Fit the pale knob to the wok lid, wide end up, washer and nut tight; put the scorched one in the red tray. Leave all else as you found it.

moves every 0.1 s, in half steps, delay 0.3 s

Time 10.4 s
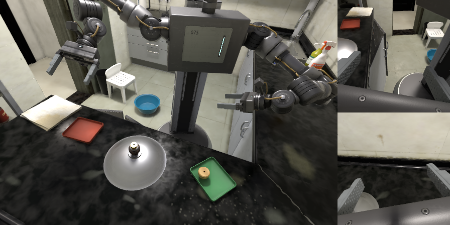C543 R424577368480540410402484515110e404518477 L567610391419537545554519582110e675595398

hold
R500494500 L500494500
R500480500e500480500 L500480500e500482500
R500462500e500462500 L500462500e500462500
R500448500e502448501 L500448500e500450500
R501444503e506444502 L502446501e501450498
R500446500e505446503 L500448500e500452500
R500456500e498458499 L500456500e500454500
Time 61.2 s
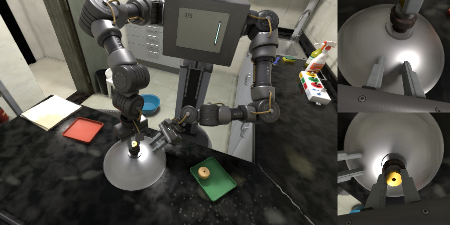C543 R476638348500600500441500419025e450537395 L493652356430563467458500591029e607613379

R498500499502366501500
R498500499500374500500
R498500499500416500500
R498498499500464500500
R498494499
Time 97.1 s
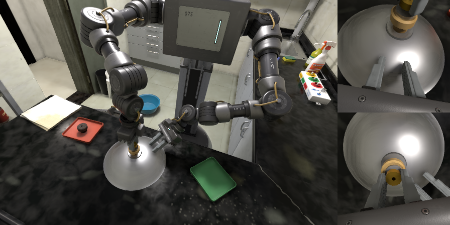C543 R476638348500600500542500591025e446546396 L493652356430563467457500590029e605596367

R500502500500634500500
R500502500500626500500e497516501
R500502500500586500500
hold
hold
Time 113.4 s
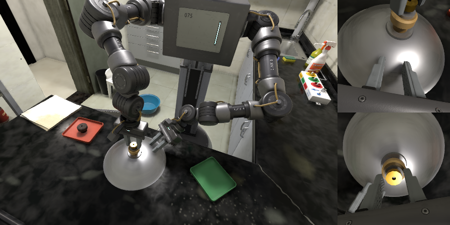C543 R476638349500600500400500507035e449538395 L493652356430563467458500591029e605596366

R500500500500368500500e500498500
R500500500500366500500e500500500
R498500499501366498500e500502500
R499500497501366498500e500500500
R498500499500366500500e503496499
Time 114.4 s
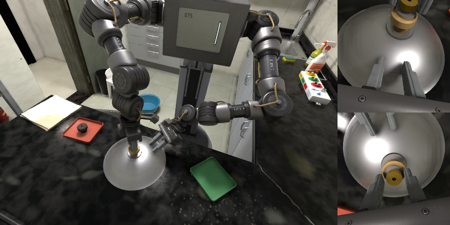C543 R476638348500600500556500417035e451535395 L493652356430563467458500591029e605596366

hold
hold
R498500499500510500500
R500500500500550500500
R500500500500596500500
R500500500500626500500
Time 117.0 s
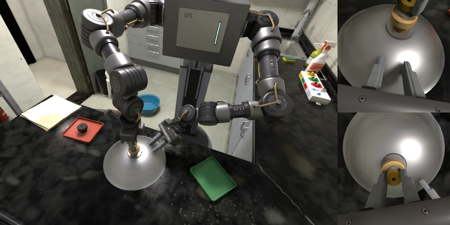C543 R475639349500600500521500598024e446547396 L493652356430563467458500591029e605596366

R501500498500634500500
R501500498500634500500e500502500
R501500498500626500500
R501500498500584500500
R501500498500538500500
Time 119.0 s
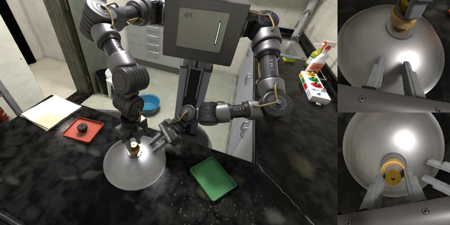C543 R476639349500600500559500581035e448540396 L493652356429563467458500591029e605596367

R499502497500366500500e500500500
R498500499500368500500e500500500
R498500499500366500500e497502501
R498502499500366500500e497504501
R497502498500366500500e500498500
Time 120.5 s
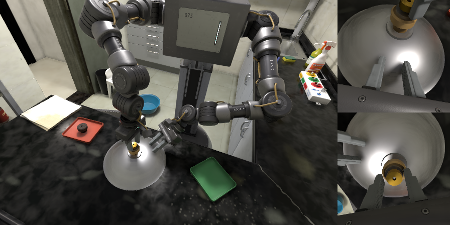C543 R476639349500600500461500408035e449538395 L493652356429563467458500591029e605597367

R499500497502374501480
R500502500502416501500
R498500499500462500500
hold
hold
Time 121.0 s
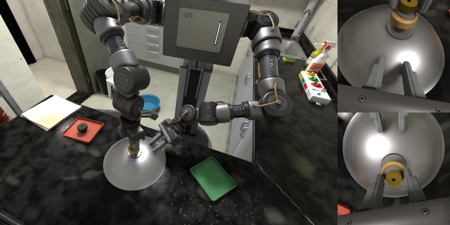C543 R476639349499600500566500425032e453533395 L493652356429563467458500591029e605597367

hold
R498502499501510498500
R498502499500550500500
R498502499500598500500
R498502499500626500500
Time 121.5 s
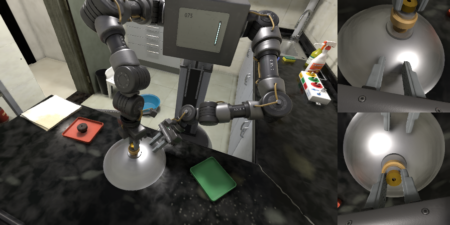C543 R476639349499600500568500427025e453533395 L493652356429563467458500591029e605597367

R498502499500632500500
R498502499500634500500
R498502499498634499500
R497502501498636499500
R497502501500634500500
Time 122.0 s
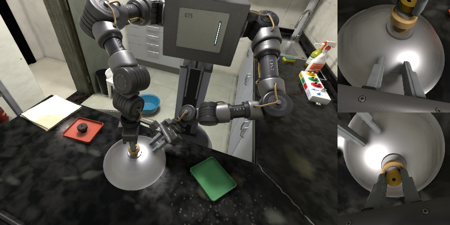C543 R476639348500600500490500400025e450538395 L493652356429563467458500591029e605597367

R499502502500632500500
R499502502500634500500e493514503
R499502502500636500500e494504501
R501502503500634500500e499500502
R501502503500632500500e499498502
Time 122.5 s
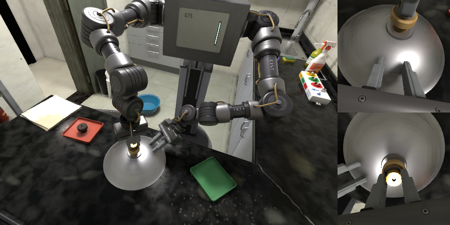C543 R476639348500600500403500477025e446547396 L493652356429563467458500591029e605597367

R502502501500632500500e498502499
R502502501500632500500e503504499 Le497508501
R502502501501636498500e500498500
R502502501501634498500
R503502499501634498500e501498498
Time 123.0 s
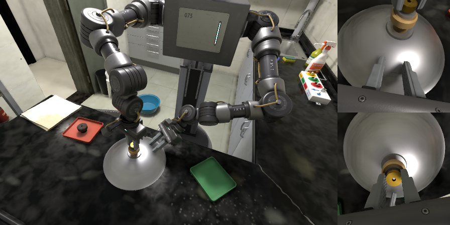C543 R475639348500600499437500577025e445547396 L493652356430563467458500591029e605597367

R503502499501634498500e501496498
R503502499501634498500e503496499
R504502498500634500500e501504498
R504502498500632500500e504500498
R504502498500634500500e500502500 Le496504502
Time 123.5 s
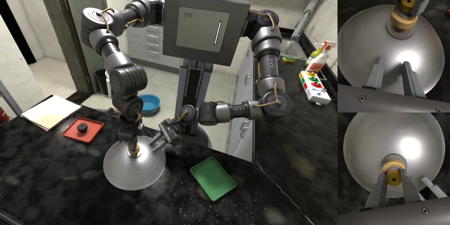C543 R475639349500600500543500590025e446547396 L493652356429563467458500591029e605597367

R502502497498634499500e497502501
R502502497498634499500e496510502
R502502497498626499500
R501502496498584499500
R501502496500538500500
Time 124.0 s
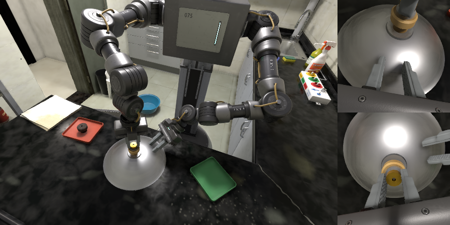C543 R476639349500600500600500502025e446547396 L493652356430563467458500591029e605597367

hold
hold
hold
R499502497500500500510
hold
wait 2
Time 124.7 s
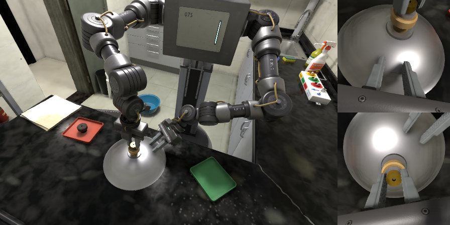C543 R476639349500600500594500465025e445550396 L493652356429563467458500591029e605596367

hold
hold
R499502497500476500500
R499502497500436500500e502480497
R499500497500400500500
R498500499500386500500
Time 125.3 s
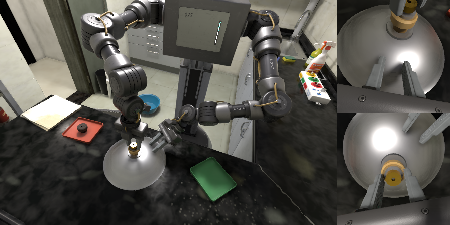C543 R476639349500600500594500465035e446550396 L493652356429563467458500591029e605596367

R498500499501384498500
R497502501501384498500e506470499
R498500499500384500500
R498500499500382500500
R498502499500384500500
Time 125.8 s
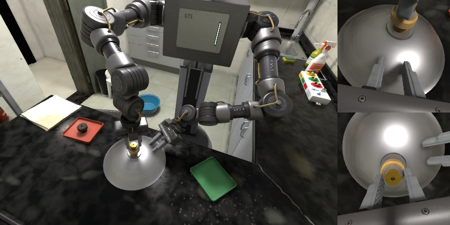C543 R476639349500600500593500538035e447545396 L493652356429563467457500591029e605597366

R498502499500384500500
R498502499500384500500e506490499
R498502499500384500500e500498500
R498502499500408500480
R498502499500448500500
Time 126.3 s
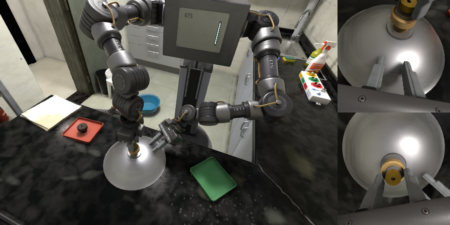C543 R476639349500600500521500598035e449539395 L493652356429563467457500591029e605597367

hold
hold
hold
hold
R498500499500522500500
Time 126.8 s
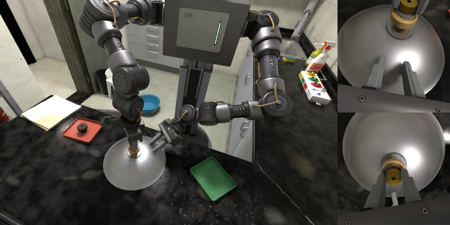C543 R476639349500600500460500592025e449538395 L493652356429563467458500591029e605597367

R498500499500562500500
R498500499500594500500
R498500499500608500500
R498500499500596500500
R498500499500574500500
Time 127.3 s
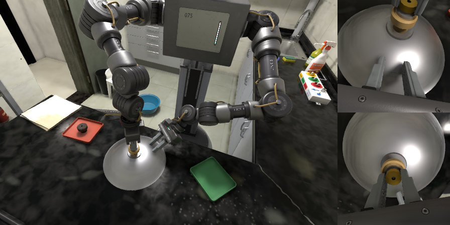C543 R476639349500600500493500600025e448540396 L493652356429563467458500591029e605597367

R500500500500554500500
R500500500500546500500e497504501
R500500500500544500500
R500500500501544498500
R500500500501538498500
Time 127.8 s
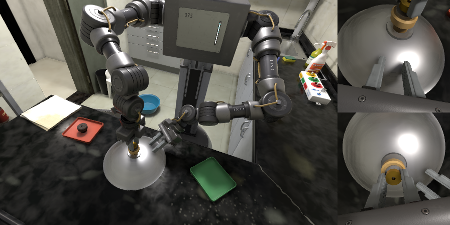C543 R476639348499600500548500588025e447545396 L493652356429563467458500591029e605597367

R500500500500528500500
R500502500500520500500
R500502500500516500500
R500502500500516500500
R500502500500516500500
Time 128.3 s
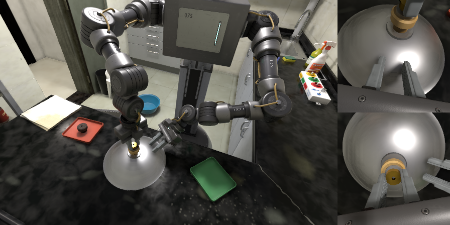C543 R476639348500600500572500569024e446546396 L493652356429563467458500591029e605597367

R500502500500518500500
R500502500501518498500
R500502500501516498500
R500502500500516500500
R498502499500498500500 L498502499500500500500
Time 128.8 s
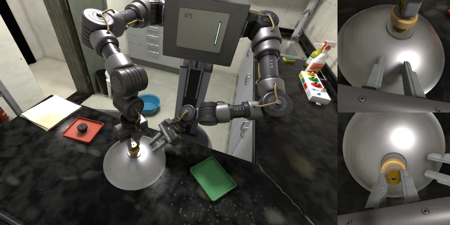C543 R476639348499600500579501561024e446547396 L493652356429563467458500591029e605597367

R498502499500494500500
hold
hold
hold
hold
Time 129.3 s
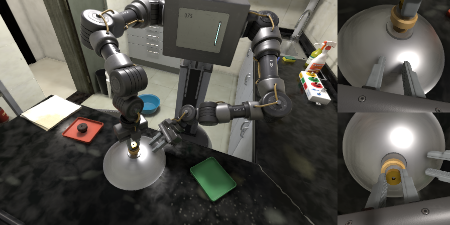C543 R476639348500600500581500558024e446547396 L493652356429563467458500591029e605597367

R500502500500498500500 L500504500
R500502500500506500500 L500506500
R500502500500514500500e503494499 L500508500
R500502500500520500500 L500510500
R500502500500522500500e503492499 L500512500
R500502500500518500500
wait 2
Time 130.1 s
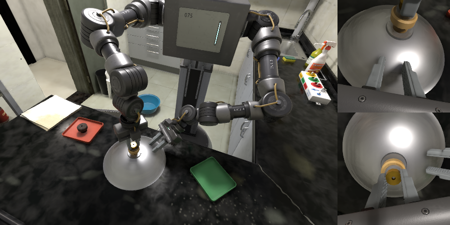C543 R476639348500600500586500551024e446546396 L493652356429562467458500591029e605597367

hold
R500502500500504500517
hold
hold
hold
hold
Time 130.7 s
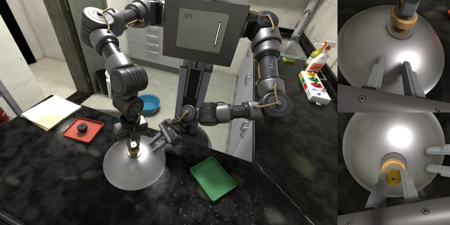C543 R476639348500600500588500548035e446546396 L493652356429562467458500591029e606597367

hold
R498498499 L500510500502498497500
R498492499 L501504498503498495500
R498484499 L503492499506494492500
R496474502 L507476500508490488500
R486462510493500500529 L516454501509486487540
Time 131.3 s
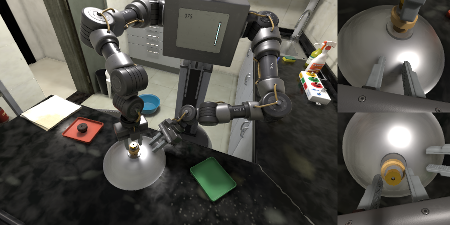C543 R475639348500600500588501547041e446546396 L493652356430563467457500590029e605597367

R472452520486500500500 L533438505510482485500
R455452532478500500500 L551430510509482482500
R440452544473500501500 L567424511510480481500
R430454552467500502500e388468587 L575428509510482481500
R422452556463500502500 L573432510511482483500e483400467
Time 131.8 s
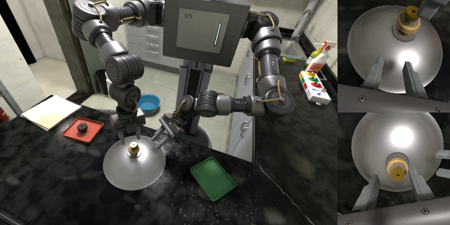C543 R471630352499600491588505547065e435540402 L499642357441572464447498585048e602589363

R429456554466500501500 L559448508507486486500e487398470
R435462551470500502500 L544464505505490489500e490416479
R451470537477500502500 L527482503503494492500e494446487
R467482524484500502500 Le496464492
R483490511490500501500 L506498499
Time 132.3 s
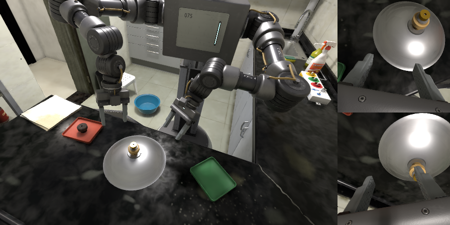C543 R455620363498594466588518544070e414535420 L513628359454580463437499578069e600573357

R492496504
hold
hold
R500500500
hold
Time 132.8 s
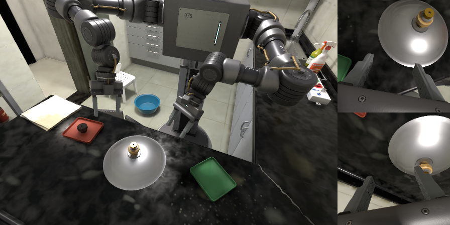C543 R449616368497590456588523542070e405535433 L515627359456582463436500577069e599565356

hold
hold
hold
hold
hold
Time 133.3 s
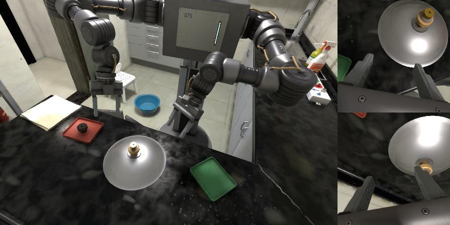C543 R449616368497590457588523542070e405535433 L515627359456582463436500577069e599565356

hold
hold
hold
hold
hold
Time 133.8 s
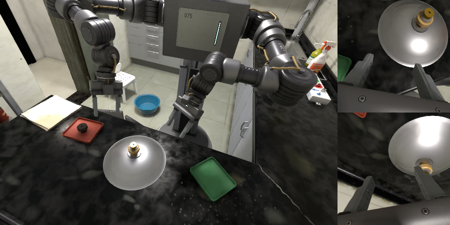C543 R449616368497590457588523542070e405535433 L515627359456582463436500577069e599565356

done
